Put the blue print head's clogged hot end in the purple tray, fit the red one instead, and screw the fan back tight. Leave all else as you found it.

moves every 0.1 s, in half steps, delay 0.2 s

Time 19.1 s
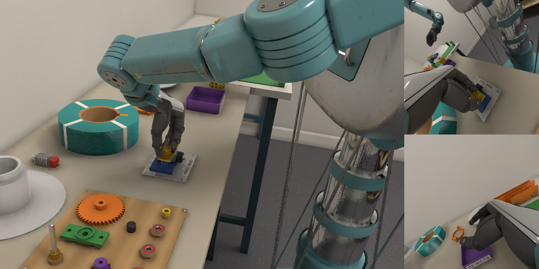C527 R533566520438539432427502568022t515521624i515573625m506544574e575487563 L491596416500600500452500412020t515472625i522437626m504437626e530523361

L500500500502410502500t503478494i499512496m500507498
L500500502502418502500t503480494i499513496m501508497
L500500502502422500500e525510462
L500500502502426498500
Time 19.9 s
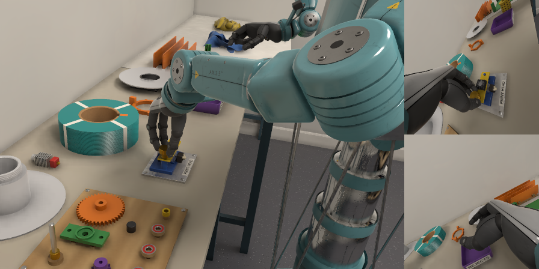C527 R533566519438539432427502568022t515521624i515573625m506544574e575487563 L491597416500600500571499430017t514469625i521437626m504437625e543531338

L496500502500386502500t505480494m500508497
L496500500500384500500e525550596
L496500500498384500500
L496500500498386500500
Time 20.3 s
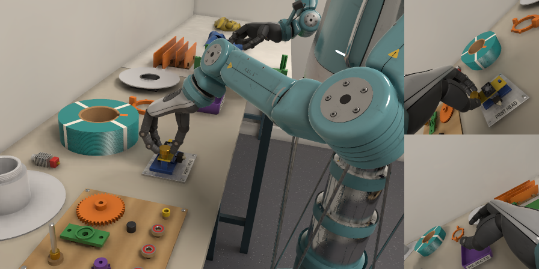C527 R533566519438539432427502568022t515521624i515573625m506544574e575487563 L491596417500600501600500491017t514469625i521437626m504437625e551542347

L498500500498390500500e495502615
L498500500498426500500
hold
L500500500498494500500
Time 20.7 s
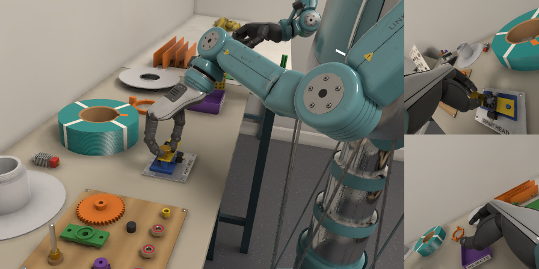C527 R533566520438539432427502568022t515521624i515573625m506544574e575487563 L490596417500600501577500564017t514470625i521438626m504438625e552547370

hold
hold
L498500500500506498500t502488497i499506498m500504499
L498500500500518498500t500499500i500501500m500501500
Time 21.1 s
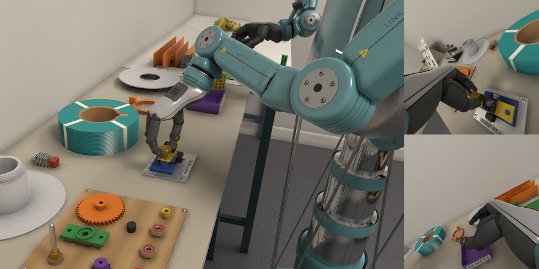C527 R533566519438539432427502568022t515521624i515573625m506544574e575487563 L490596416499600500573501569017t515470625i521438626m504438625e552547374

L500500500500554498500t500501500i500499500m500499500e497498442
L500500500500592498500t500501500i500499500m500498500
L502502500498612498500t500501500i500498500m500498500
L504500500498616500500t500502500i500497500m500497500e486468389
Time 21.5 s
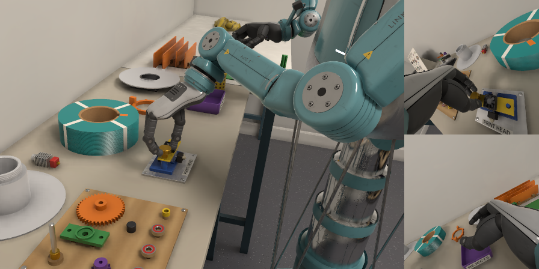C527 R533566520438539432427502568022t515521624i515573625m506544574e575487563 L490596417499600501588500547021t515472625i521437626m504436626e552547369

L504500498500616498500t499503499i500496500
L504502498500614498500t499503499
L504502498500610498500t500501500i500499500e460432435
L504502496500604498500t500499500
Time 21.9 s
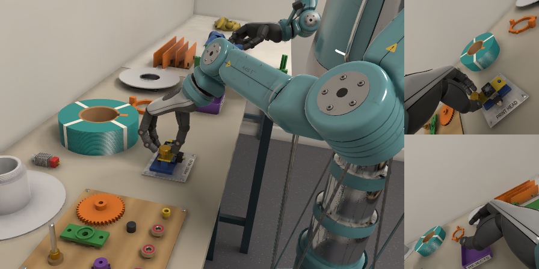C527 R532566519438539432427502568022t515521624i515573625m506544574e575487563 L491596417500600500591500458027t514475625i521433626m504433626e548538343

L500500496502592498500t501498500
L502500500502580498500
L506500501500574498500
L508500503500574498500i502504499
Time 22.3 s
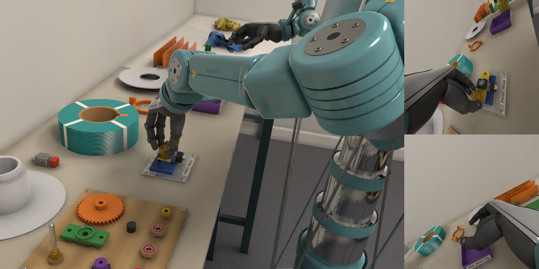C527 R532566519438539432427502568022t515521624i515573625m506544574e575487563 L490596416499600500551500414028t515475625i520431626m504433626e540527337

L513500505500580496500
L516500504500584496500i503506499
L523502506499594494500i504507499
L504498500500602498500
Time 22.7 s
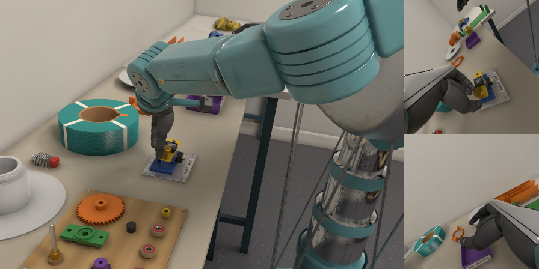C527 R532566519438539432427502568022t515521624i515573625m506544574e575487563 L489597416500600499500499400027t515474625i520432626m504433626e533521343

L500498502502582498500i501501500
L500498502502540498500i500499500
L502498500500510500500i499498500
Li499498500
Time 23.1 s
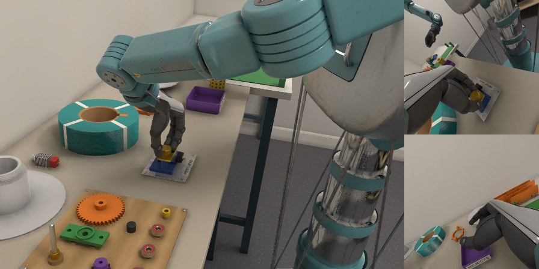C527 R532566520438539432427502568022t515521624i515573625m506544574e575487563 L491596416500600501444501417025t515474625i522435625m504433626e529522361

hold
Lt500495499i500503500m500504499
L500502500500498500500t500494499i500504500m500506499
L500502500500496500500t500494500i500504500
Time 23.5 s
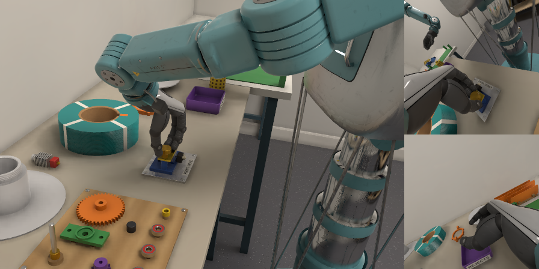C527 R532566519438539432427502568022t515521624i515573625m506544574e575487563 L491596416500600500443500418026t515474625i521433625m504433626e528521363

L500502500500492500500t500501500m501500500
L500502500500480500500t501493498i500504499m501501499
L500502500498444500500t501486496i500507498m501504499e515504428
L500502500498410500500t502481494i499510497m500506498
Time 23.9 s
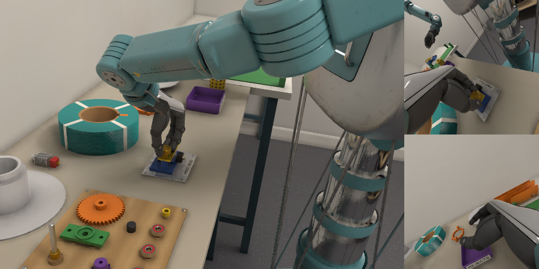C527 R533566520438539432427502568022t515521624i515573625m506544574e575487563 L491596416500600500446500416021t515472625i521436625m504437625e529522362

L500500500502406500500t502484495i499509497m500505498
L500500500502416500500t502483495i499510497m500506498
L500500500500424500500t502484495
L500500502500428500500
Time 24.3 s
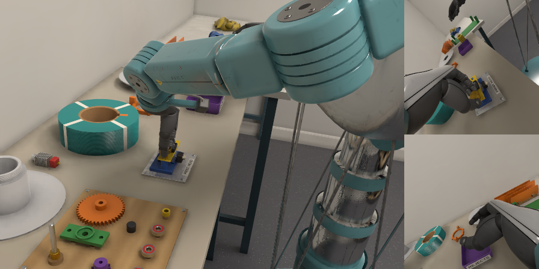C527 R533566519438539432427502568022t515521624i515573625m506544574e575487563 L491597416500600499501499400018t515469624i521437625m504437625e533522346

L500500502502430500500
L500500502502430500500
L500500504500420500500
L498500502500406500500
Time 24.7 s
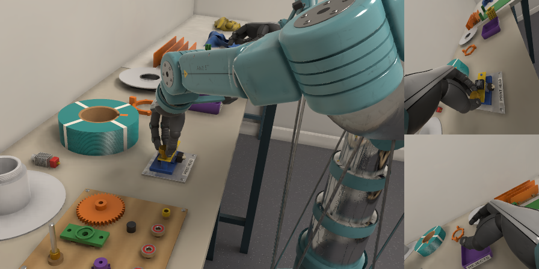C527 R532566519438539432427502568022t515521624i515573625m506544574e575487563 L491596416500600500556500417017t514470624i521437625m504437625e538524337

L498498502500394500500
L496498502500388500500
L496498500500384502500
L496498500498384502500t504483495m500506497e518544603
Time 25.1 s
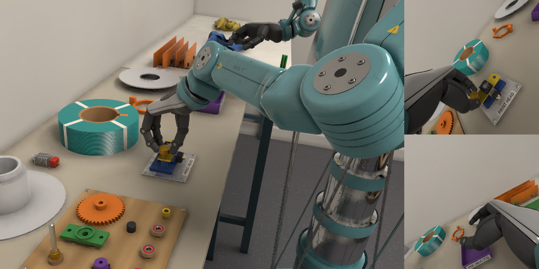C527 R533566519438539432427502568022t515521624i515573625m506544574e575487563 L491596417501600500594499465018t514470624i521437625m504437625e545535341

L496498500498384500500
L496496500498384500500
L498496500498414500500e497500593
L500498500498458500500
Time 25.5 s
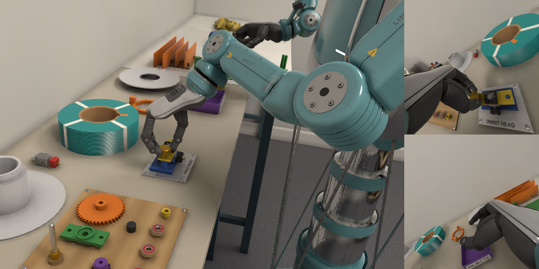C527 R533566519438539432427502568022t515521624i515573625m506544574e575487563 L490596417500600501589500545017t515470624i521438625m504438625e550545361

hold
hold
hold
L500498500500506498500t503488497i500506498m500504499
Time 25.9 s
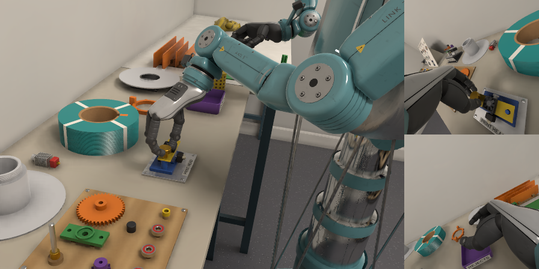C527 R533566519438539432427502568022t515521624i515573625m506544574e575487563 L490596417499600500573501569017t515470624i521438625m504437625e550545373

L500498500500518498500t501496499i500502499m500501499
L500498500500554500500t500501500i500499500m500499500
L500500502500590500500t499501500i500499500m500498500
L502502500500610500500t499502500i500498500m500498500e491480388
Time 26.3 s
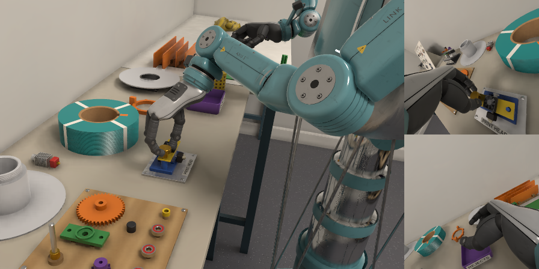C527 R533566519438539432427502568022t515521624i515573625m506544574e575487563 L490596417500600500579500561019t516471624i521437625m503437625e550545371

L504502498500614498500i500497500m500498500
L504502498500614498500i500498500
L504502498500614498500t499501499e472440418
L504502498502608498500
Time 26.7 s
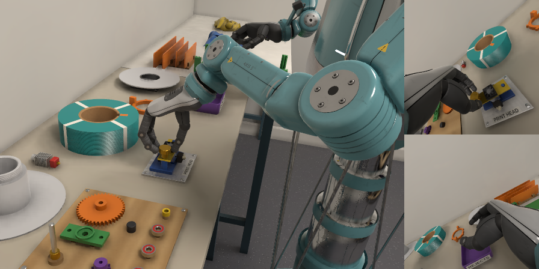C527 R533566519438539432427502568022t515521624i515573625m506544574e575487563 L490596417500600499599500488024t515473625i521435625m503435625e548542351

L502500498502600498500i500499500m500499500
L500500498502588498500t500500501
L500500496502576498500m501499500
L498500496502568500500
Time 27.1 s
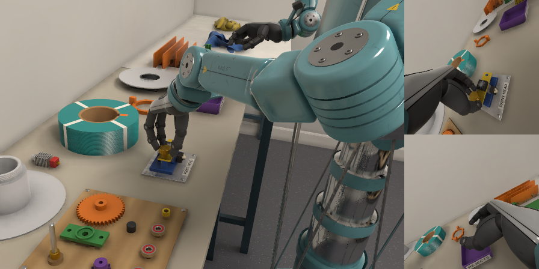C527 R533566519438539432427502568022t515521624i515573625m506544574e575487563 L491596417500600499557499418026t515474624i521433625m503434625e539525338

L498500496500566500500
L498500498500572500500
L500500500500578498500
L500500500500584498500
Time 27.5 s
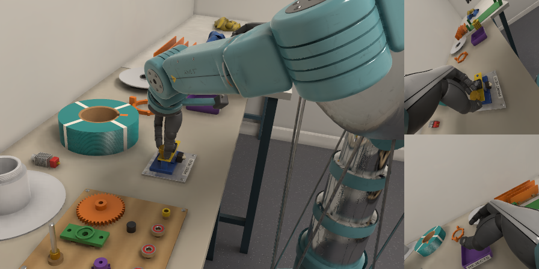C527 R533566519438539432427502568022t515521624i515573625m506544574e575487563 L491596416500600499518499402026t515474625i521433625m504433625e534520340

L500500500500594500500
L500498500502590500500
L500498502502556500500
hold
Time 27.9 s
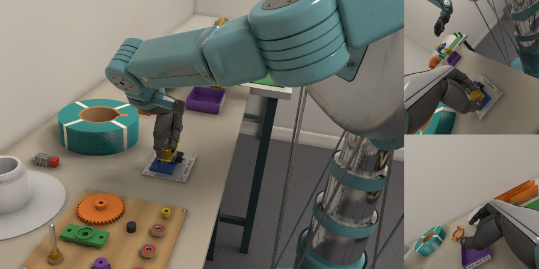C527 R533566519438539432427502568022t515521624i515573625m506544574e575487563 L491596416500600500450500413026t515474625i521433625m504433625e529521360

L500500498498504502500
L500500498
Lt500497499m500501500
L500502500500498500500t500493499i500504500m500504500
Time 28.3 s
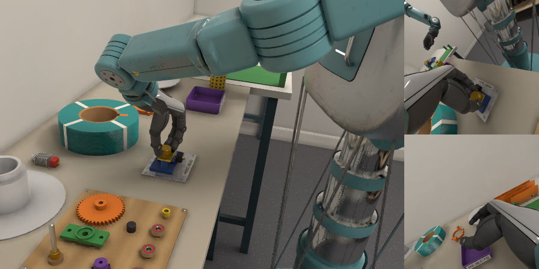C527 R533566519438539432427502568022t515521624i515573625m506544574e575487563 L491596416500600501442500418026t515474625i521433625m504433625e528521364

L500502500500496500500t500494500
L500502500500494500500t500501500i500504500m500504500
L500502500500488500500t501498500i500501500m499500500
L500502500498458500500t502490497i499504498m500502499e507500445
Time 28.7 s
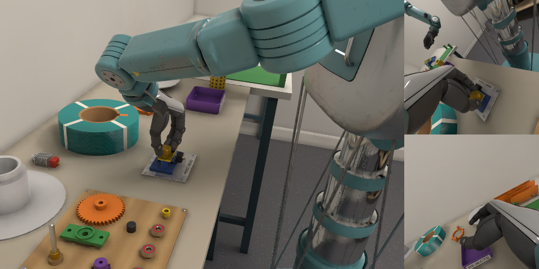C527 R533566519438539432427502568022t515521624i515573625m506544574e575487563 L491596416500600500444500417020t514471625i521435625m504436625e528521363

L500502500498420500500t502483495i499508497m500503498
L502500500502408500500t502483495i499509497m500504498
L502498502502416500500t502483495i500511497m500505498
L500498502502424500500e509480447
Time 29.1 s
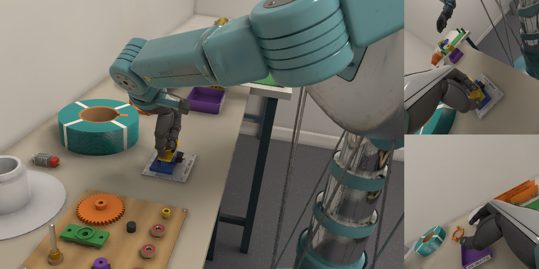C527 R533566519438539432427502568022t515521624i515573625m506544574e575487563 L491597416500600499479499402018t515469624i521436625m504436625e530521352

L500500502502430500500e506482461
L500498502502434500500
L500498504502436498500
L500500504502436500500
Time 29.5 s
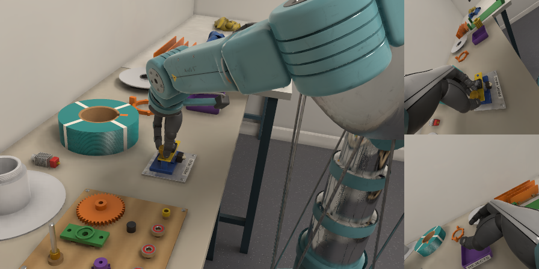C527 R533566520438539432427502568022t515521624i515573625m506544574e575487563 L491597416500600499532500405017t514469624i522436625m504437625e533519340

L500498504500422500500
L498498504500406500500
L496498504500394500500
L496498502500388502500t505483495
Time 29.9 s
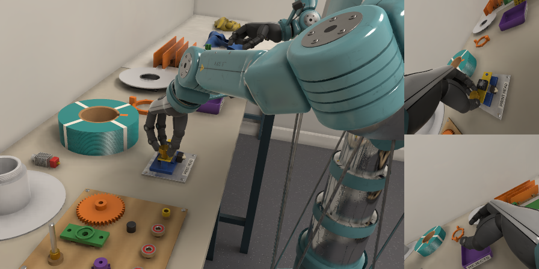C527 R532566519438539432427502568022t515521624i515573625m506544574e575487563 L491597416501600500575499434017t513469624i522437625m504436625e539525337

L496498502500384502500
L494496501498384500500e512544603
L494496501498384500500
L496496500498386500500
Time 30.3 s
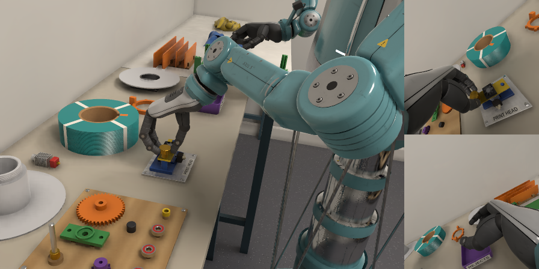C527 R533566519438539432427502568022t515521624i515573625m506544574e575487563 L491596417500600501598500518017t513469624i522437625m504437625e548542355

L498496500498416500500t506482494e498500589
L498496500498462500500
L498496500498490500500
hold
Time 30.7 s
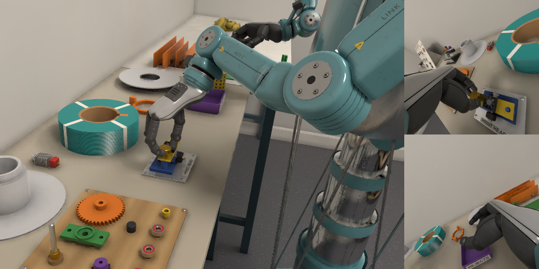C527 R533566520438539432427502568022t515521624i515573625m506544574e575487563 L490596417500600500574500568017t513470624i522437625m504437625e548544370

hold
L500500500500500500500
hold
hold
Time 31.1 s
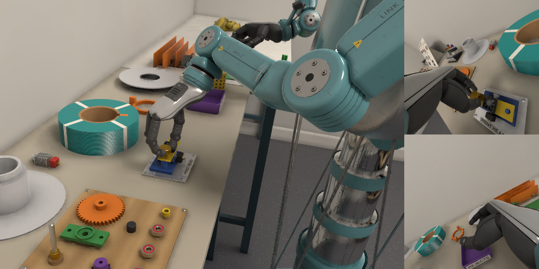C527 R533566520438539432427502568022t515521624i515573625m506544574e575487563 L490596417499600500573501569017t514470624i522437625m504437625e548544372

hold
L500500500500500500500
hold
hold
hold
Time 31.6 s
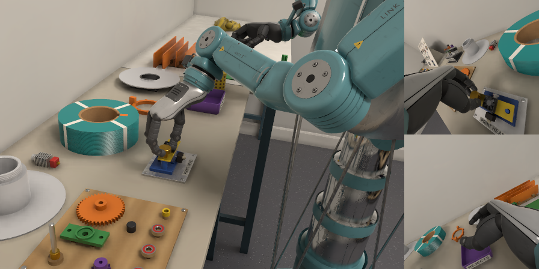C527 R533566519438539432427502568022t515521624i515573625m506544574e575487563 L490596417498600501573501569017t514469624i522437625m504437625e548544371

L498498500498506496500t504485495i498508497m501503498
L496498500498518496500t502494499i499504499m500501500
L496498500500554496500t500501500i501500500m500499500
L498498500500590498500t500501500i501499500
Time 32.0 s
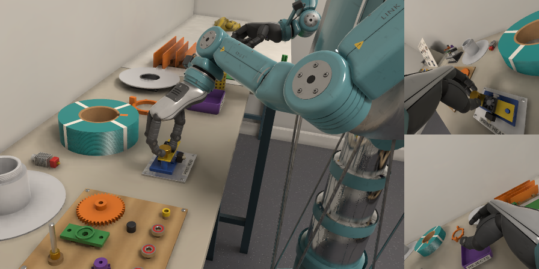C527 R533566519438539432427502568022t515521624i515573625m506544574e575487563 L490596417498600500574501567018t514469624i522437625m504437625e548544371

L502500498498610498500t500501500i501497500m500498500e490476390
L504502498498614498500t500501500i500497500m500498500
L504502496500614498500e481450403
L504502496500614498500t499500499
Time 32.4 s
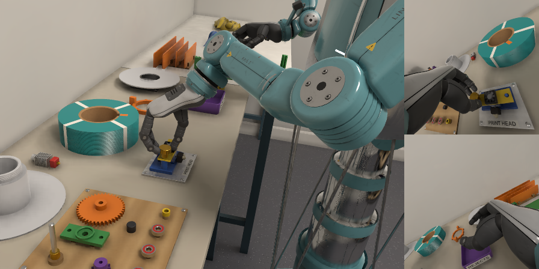C527 R533566519438539432427502568022t515521624i515573625m506544574e575487563 L490596417499600500598501518022t515472625i522436625m504435625e547542355

L502502496500608498500
L502502498500600498500e453422466
L500500496502588498500t500501500
L495498494500574498500i499499500
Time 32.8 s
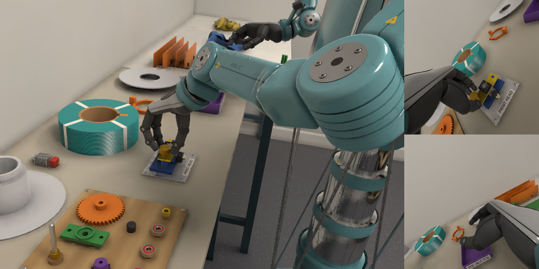C527 R533566519438539432427502568022t515521624i515573625m506544574e575487563 L491596417500600499581500442024t514473624i522434625m504434625e542531339

L495498494500564500500
L496498496500560500500m500499500
L496500498500566500500t501500500
L498500500500572500500e500532542
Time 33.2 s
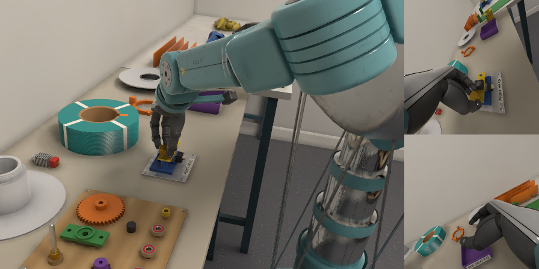C527 R533566519438539432427502568022t515521624i515573625m506544574e575487563 L491596416500600500537500407025t514473624i521433625m504434625e533517339

L502500500500578498500
L500500498500588498500
L498500500500598500500
L500498502502572500500
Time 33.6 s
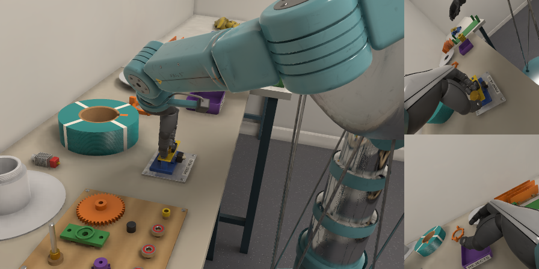C527 R533566519438539432427502568022t515521624i515573625m506544574e575487563 L491597416500600499488499401025t515473624i521433625m504433625e531521347

L500498502500532500500
L500500498
hold
hold
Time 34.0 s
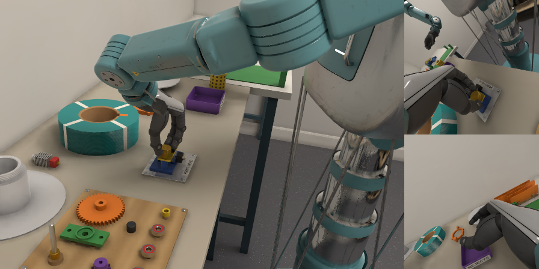C527 R532566520438539432427502568022t515521624i515573625m506544574e575487563 L491596416501600501443501418026t515474624i521433625m504433625e528520364

hold
Lm500501500
L500502498500496500500t500496500i500504500m500504500
L500502500500492500500
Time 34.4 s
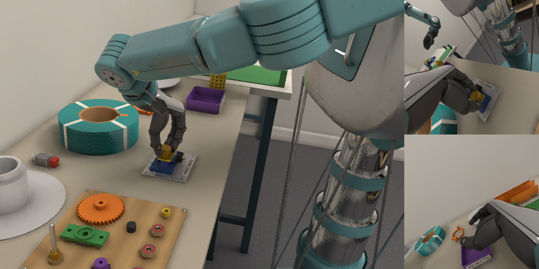C527 R533566520438539432427502568022t515521624i515573625m506544574e575487563 L491596416500600500443500418026t515474624i521433625m504433625e528520364

L500502500500482500500m500504500
L500502500500448502500t500502500i500499500m500504500
L500502500500412502500t500501500i500499500m501500500e522502395
L502498500500408500500t501493499i499505499m501501500
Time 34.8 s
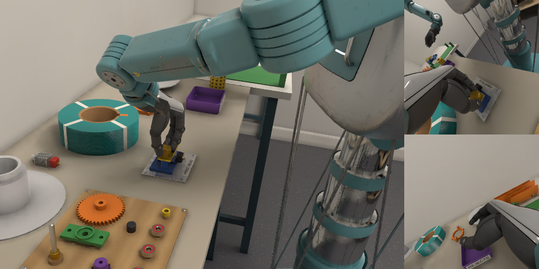C527 R533566520438539432427502568022t515521624i515573625m506544574e575487563 L491597416500600500448500415021t515472624i521436625m504436625e528521361

L502498500502420500500t501486496i499509497m501503498
L500500502502426500500t502482494i499512496m500506497
L500498502502430500500t502483495m500507497e509490465
L500498502502436500500i500511497
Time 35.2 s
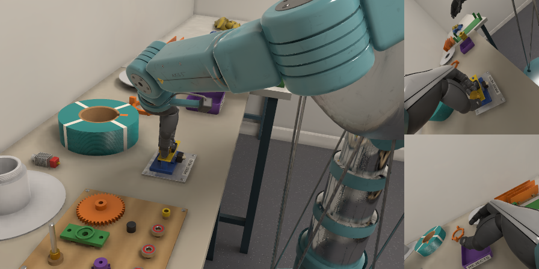C527 R533566519438539432427502568022t515521624i515573625m506544574e575487563 L491597416500600499505499400019t515470624i521436625m504436626e533520343

L500498502502438500500
L500498504500432500500
L498498504500416500500
L498498502500402500500
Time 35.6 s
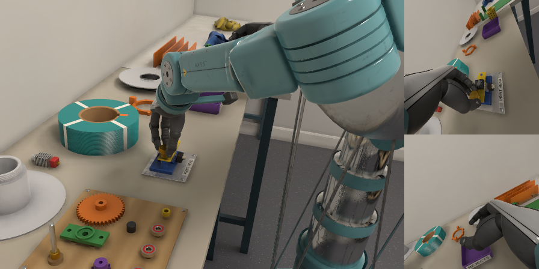C527 R532566519438539432427502568022t515521624i515573625m506544574e575487563 L491597416500600500550500414018t514470624i522437625m504437625e535520338

L496498502500392502500
L496498502500386502500
L496496500500384502500e521552590
L496496500498384500500t505483495i499509497
